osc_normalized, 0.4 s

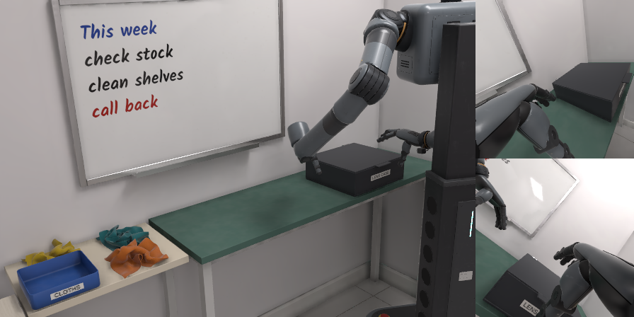R 205 99 191, 56 29 -77, 68 36 64, 96, tips 17 -13 122, 29 106 123, 6 107 125, -18 107 121. L 210 399 165, 13 -38 -92, -99 1 -15, 96, tips 17 13 122, 29 -106 123, 6 -107 125, -18 -107 121. Base. Camera -1426 887 740, 95 -12 -30, -14 -99 -5

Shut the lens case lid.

done
